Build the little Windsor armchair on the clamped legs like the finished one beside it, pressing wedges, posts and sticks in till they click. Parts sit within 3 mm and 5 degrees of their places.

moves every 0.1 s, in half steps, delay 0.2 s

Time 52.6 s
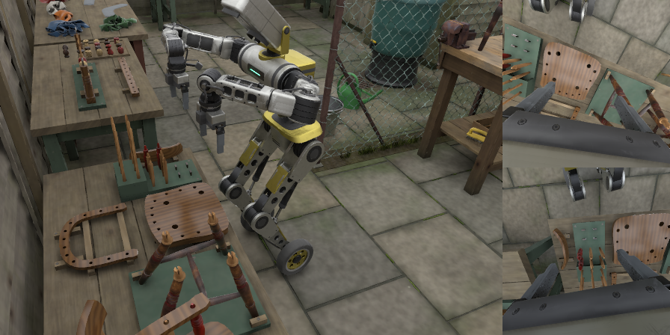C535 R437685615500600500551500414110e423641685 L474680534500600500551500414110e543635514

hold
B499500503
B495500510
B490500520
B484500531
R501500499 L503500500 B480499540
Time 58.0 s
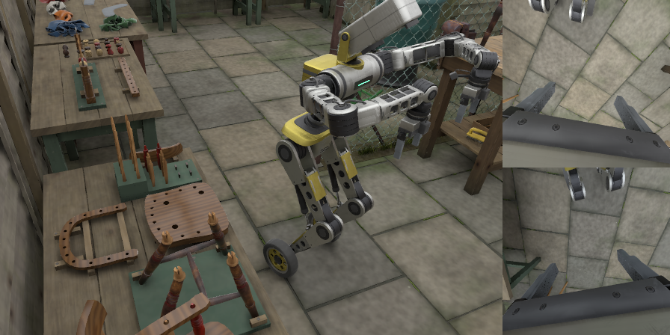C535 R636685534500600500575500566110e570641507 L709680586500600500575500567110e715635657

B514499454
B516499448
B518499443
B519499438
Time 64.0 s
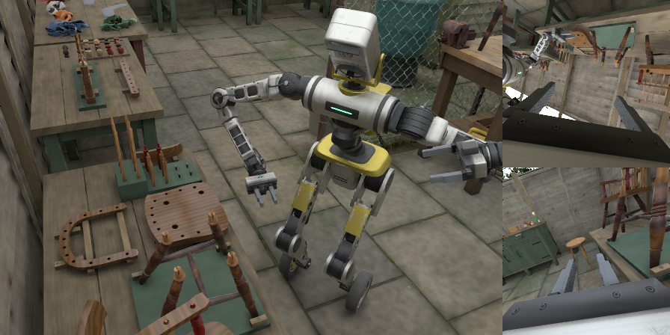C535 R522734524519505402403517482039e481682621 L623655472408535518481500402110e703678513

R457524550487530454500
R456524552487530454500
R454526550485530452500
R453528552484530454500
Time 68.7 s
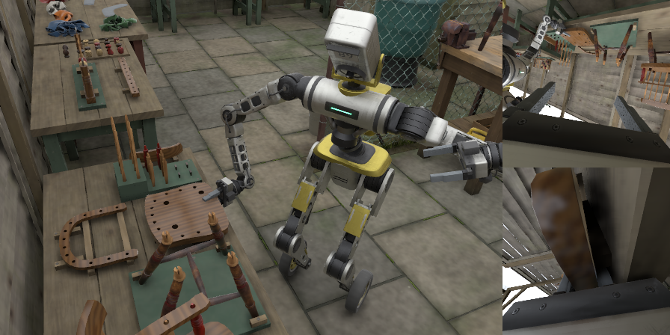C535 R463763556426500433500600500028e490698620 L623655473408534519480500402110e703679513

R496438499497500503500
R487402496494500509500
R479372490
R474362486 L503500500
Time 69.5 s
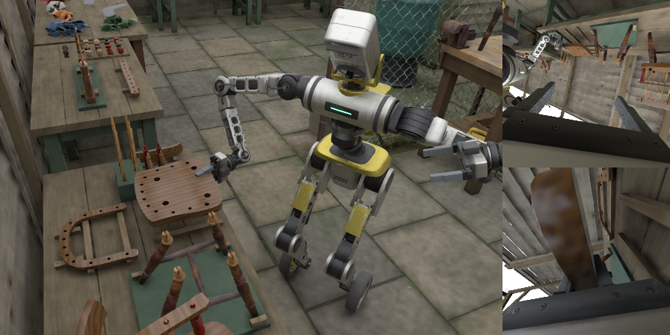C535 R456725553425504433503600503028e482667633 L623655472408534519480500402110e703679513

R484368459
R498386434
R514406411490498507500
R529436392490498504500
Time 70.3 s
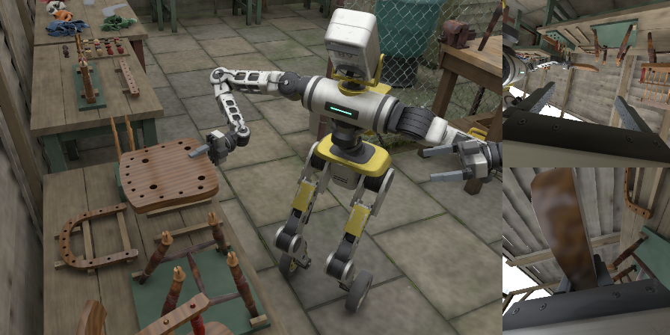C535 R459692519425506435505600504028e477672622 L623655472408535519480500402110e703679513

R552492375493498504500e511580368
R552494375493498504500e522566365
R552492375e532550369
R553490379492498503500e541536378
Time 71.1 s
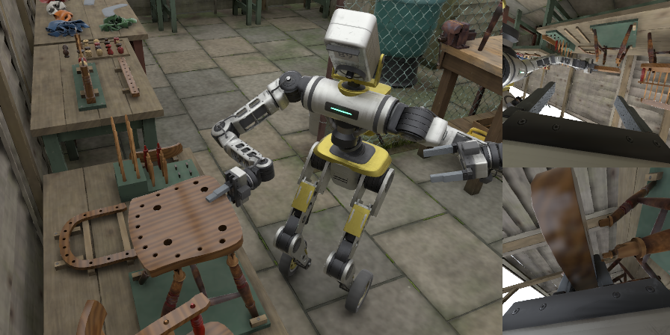C535 R478694469426511434511599505028e486694569 L623655472408534519480500402110e703679513

R511510486
R506502497
R504496499
hold
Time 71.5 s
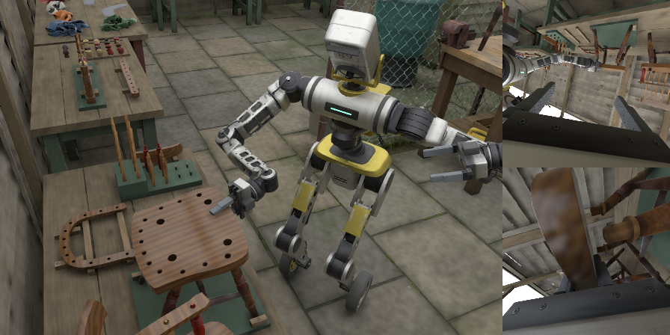C535 R479699464426512434511599505028e488696566 L623655472408534519480500402110e703679513

hold
R501490501490500510500
R501490501489500511500
hold
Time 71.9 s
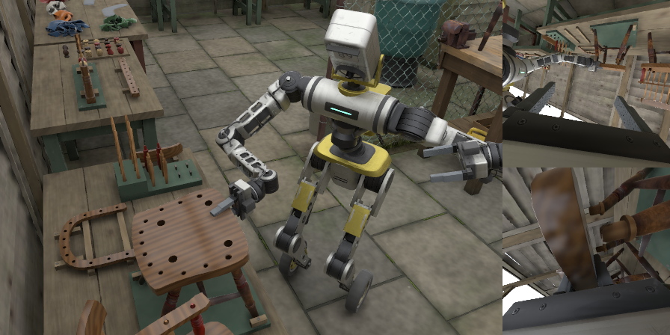C535 R480699464426511433511599504028e489696566 L623655472408534519480500402110e703679513

R500490500492500509500
hold
hold
R501488501493500510500
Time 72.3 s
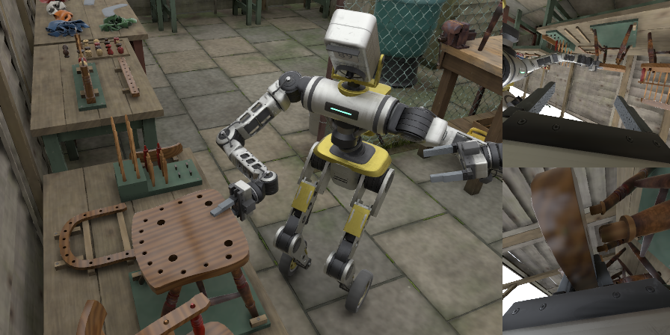C535 R480699464426509433509600503028e489697566 L623655472408534519480500402110e703679513

hold
R503494503
R506502503
R507508504
R506508503
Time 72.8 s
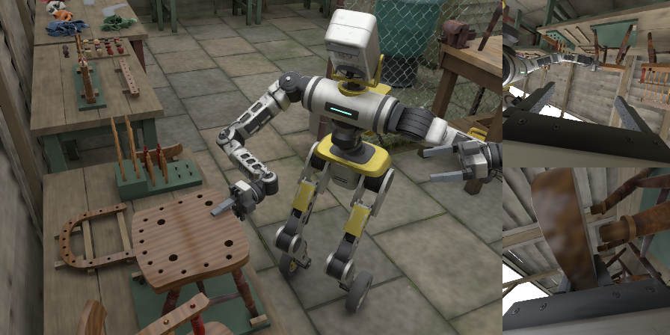C535 R480700464426508433508600503028e489697566 L623655472408534519480500402110e703679513

R503510503
R503512503
R504514501
R504516501
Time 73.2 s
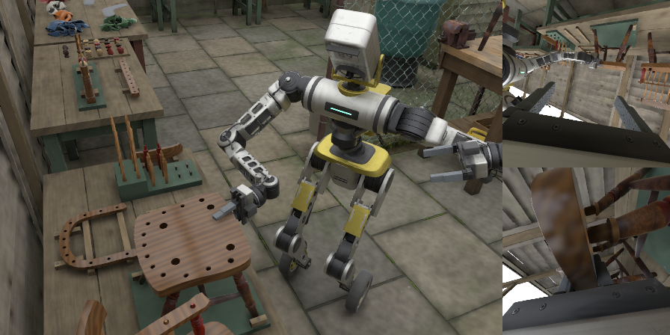C535 R481704465426508433508600503028e490699566 L623655472408534519480500402110e703679513

R503514503494500506500
R503508503496500504500
R501502501
R501500501494500506500
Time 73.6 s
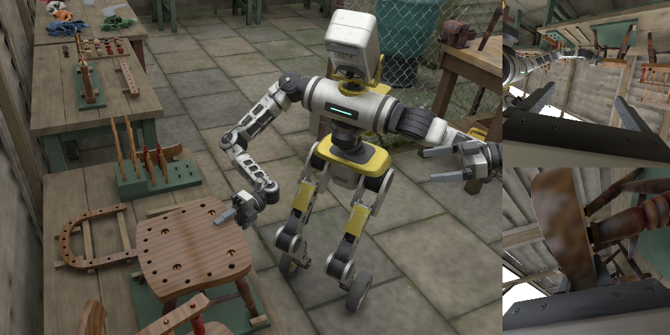C535 R482710465426509433509599504028e492701567 L623655472408534519480500402110e703679513

hold
hold
R500496500493500507500
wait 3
R500500500500500500534
hold
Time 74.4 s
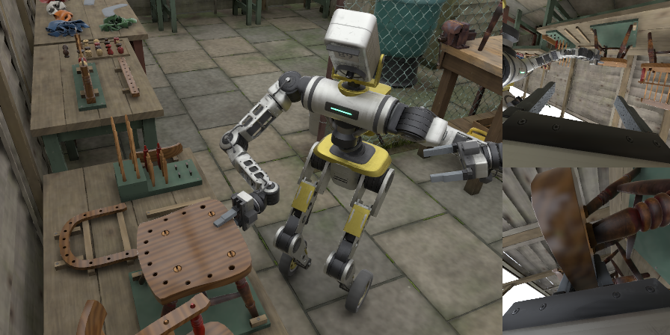C535 R482710465426510433510599504028e492701567 L623655472408534519480500402110e703679513

hold
hold
R507502507500500500500
R524500524501500499500
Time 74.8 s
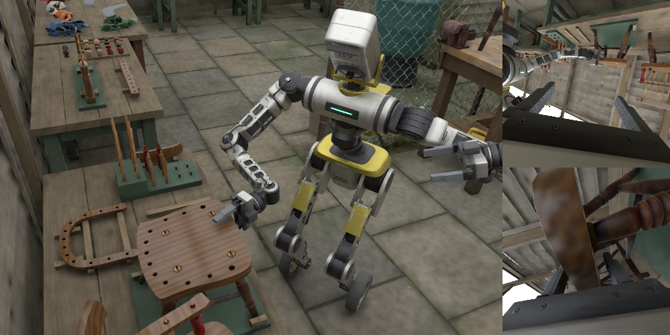C535 R482710465426510433510599504062e492701567 L624655472408534519480500402110e703679513

R539498540
R547496549
R541500562499506496500
R517516583496516485500e499518541
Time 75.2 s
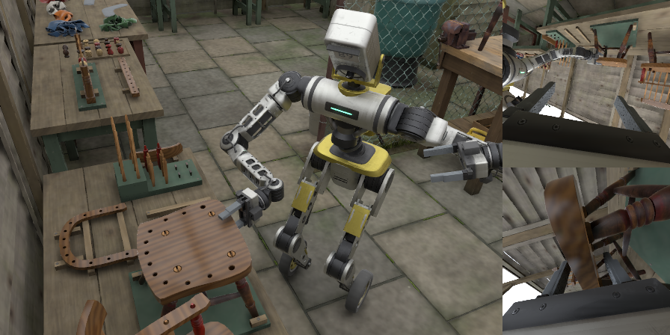C535 R488709471426511433511599504062e492704571 L624655473408534519480500402110e703679513

R493534602494522475500
R472548612492528468500
R461552618490532465500
R459554619490534465500
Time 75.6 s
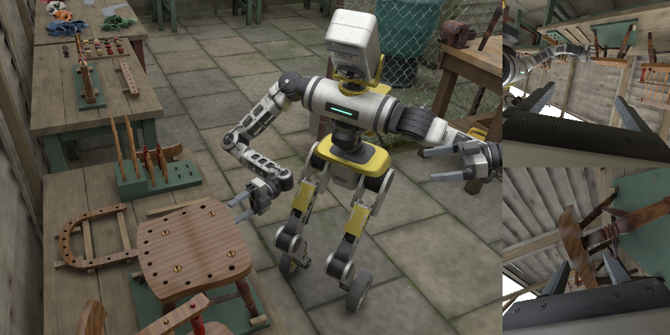C535 R491714490421519442524597499062e493708583 L624655472408534519480500402110e703679513

R461554618491534463500e491494586
R464552618491534463500e489482586
R467550621492532465500
R471546622492532465500
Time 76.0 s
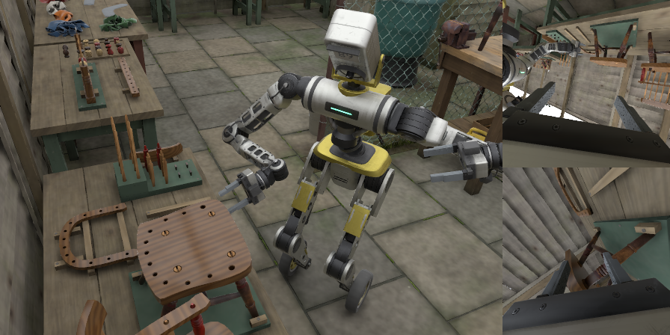C535 R483726516417538460548586482062e492707603 L624655472408534519480500402110e703679513

R474540622491532466500
R476536625491530466500
R479534625491530466500
R482530625492530468500
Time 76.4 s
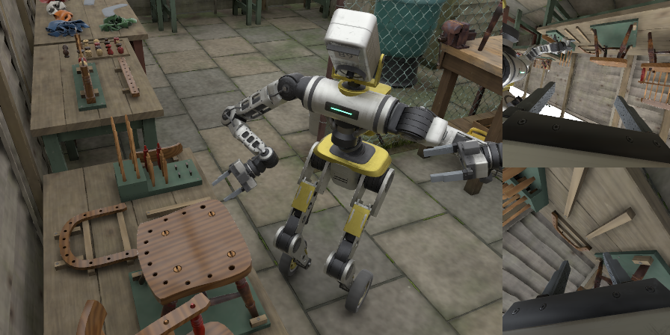C535 R478736544422557476562569463062e489694625 L624655472408534519480500402110e703679513

R486526626492530468479
R489520626492528468500
R489516626492528468477e474314478
R491516627492528468500e492336465
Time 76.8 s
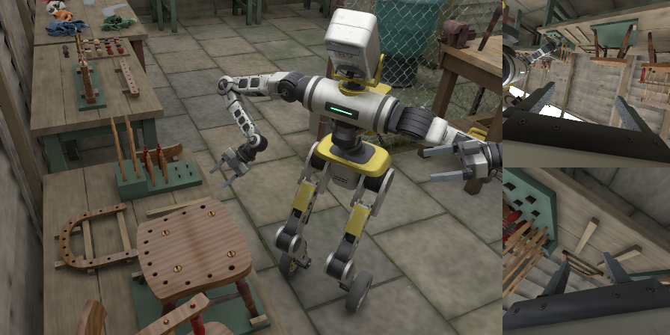C535 R475742572434574487567550445043e482661635 L623655473408534519480500402110e703679513

R491512627491530469500
R493512627492530468500
R493512627492528468500
R493512627492528468500
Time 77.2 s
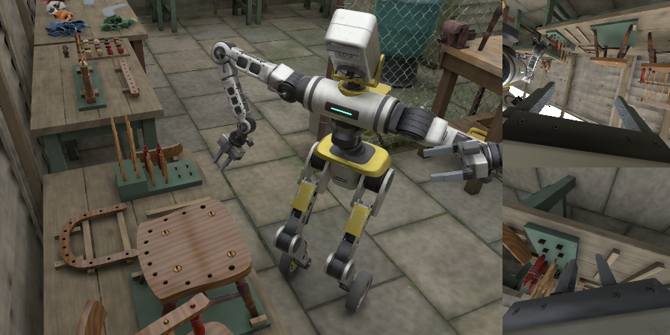C535 R474746600451587494563530428034e483630628 L624655472408534519480500402110e703679513

R495512623494528469500
R498510615494526472500
R500510603495522473500
R501508585497518477500
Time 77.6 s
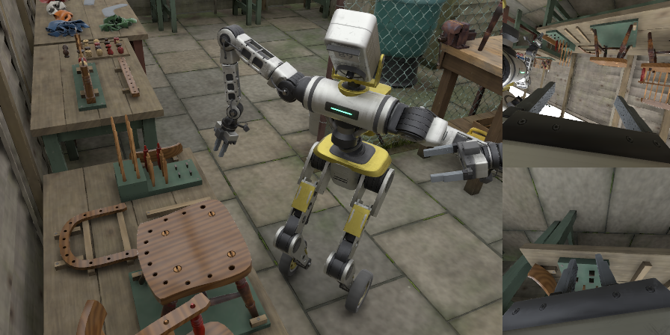C535 R473748627472596496551511415034e491623636 L624655472408534519480500402110e703679513

R501506562497514483500
R501504540498508490500
R502502521500504494500
R502502510500504497500
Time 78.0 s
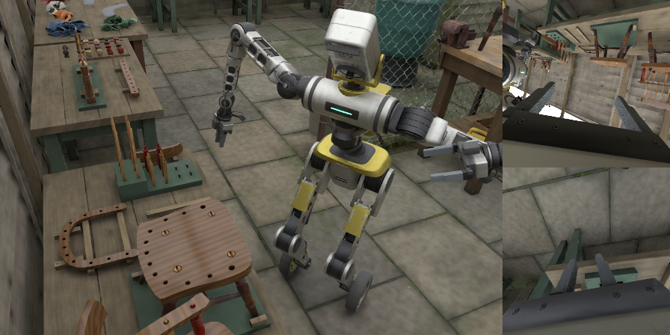C535 R473750644485599495541501409034e500626646 L624655473408534519480500402110e703679513

R500500506499502499500
R499500501
hold
hold
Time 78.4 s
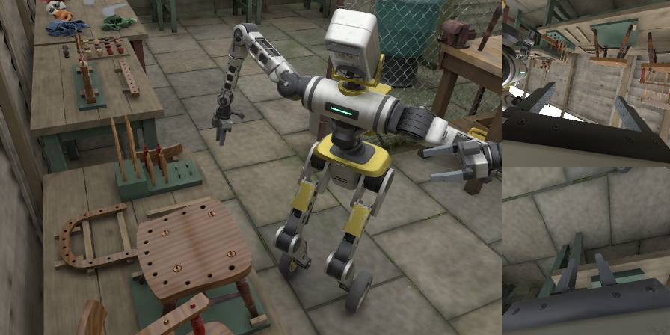C535 R474750646487599494539500408034e502626648 L624655473408534519480500402110e703679513

B502500500
B509500500
B522500499
B536500498
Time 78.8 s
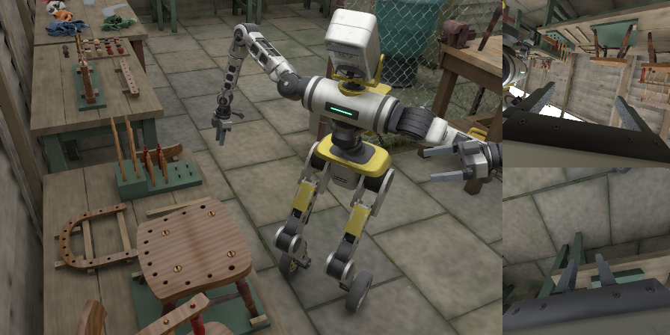C535 R473750646487599494539500408034e501626646 L623655472408534519480500402110e702679511

B548500497
B556500497
B559500497
B559500497
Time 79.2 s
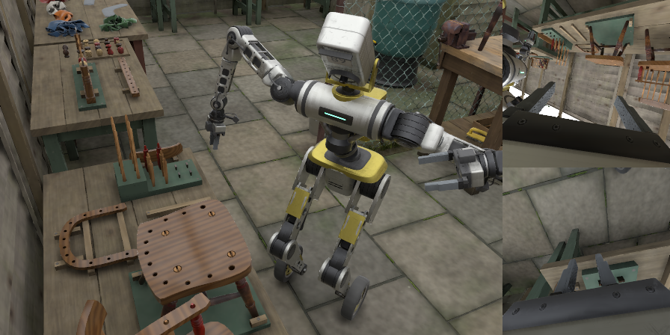C535 R464750633487599494539500408034e490626631 L613655458408534519479500402110e690679495

B555500497
B549500498
B539500498
B526500499
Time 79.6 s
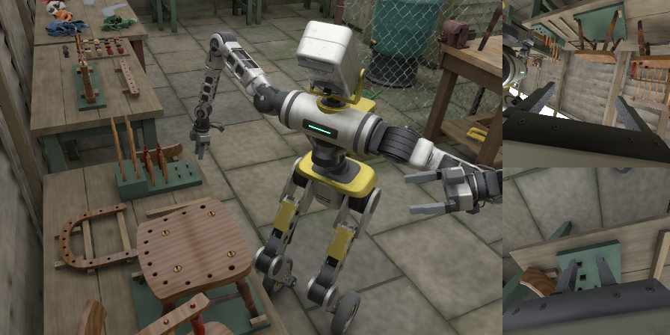C535 R449750613487599495538500407034e476626612 L596655437408534520478500402110e675679474

B512500499
hold
R501500501
hold
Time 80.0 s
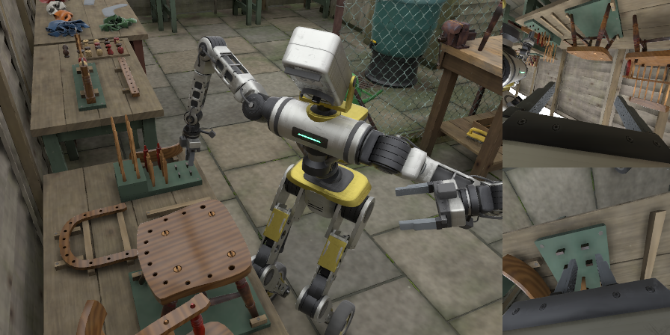C535 R444750605487599495537500407034e472626606 L590655429408534521478500402110e671679467

hold
hold
R500524500
R500548500
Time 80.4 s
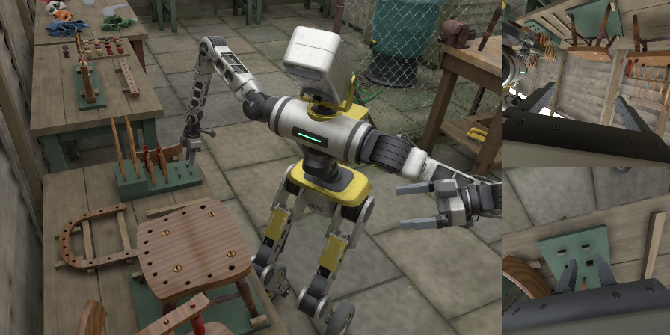C535 R444750606487599495537500407034e472626607 L591655429408534521478500402110e671679468

R499558499
R499554499
R499540499
R500526500
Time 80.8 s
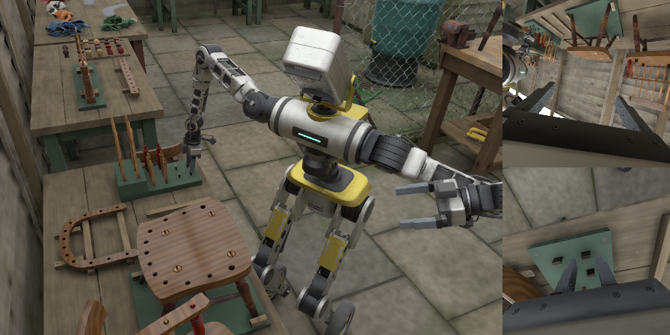C535 R444761606487599494537500407034e468637608 L591655429408534521478500402110e671679468

R500514500
R500506500
hold
hold
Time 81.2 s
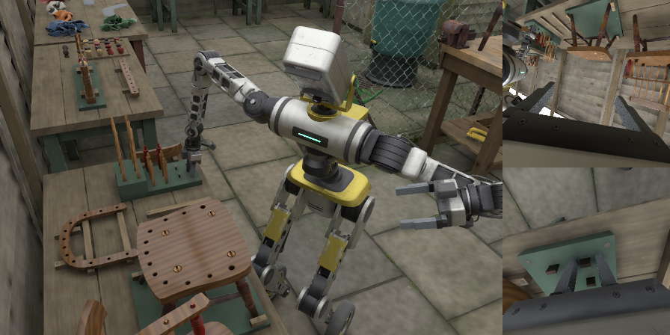C535 R444765605487599495537500407034e467640608 L590655429408534521478500402110e671679468

R500500500500500500466
hold
hold
hold
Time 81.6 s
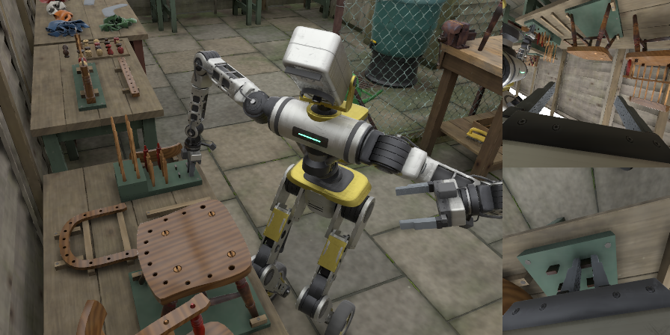C535 R444765606487599495537500407017e467640608 L590655429408534521478500402110e671679468

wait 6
Re496500496
hold
hold
Re496500496
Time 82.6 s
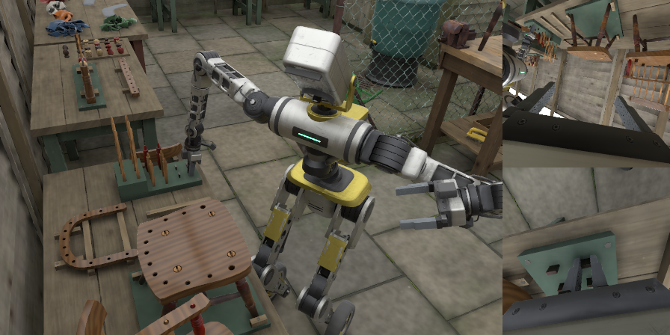C535 R444765606487599495537500407017e466640607 L590655429408534521478500402110e671679468

hold
Re496500496
hold
Re496500496
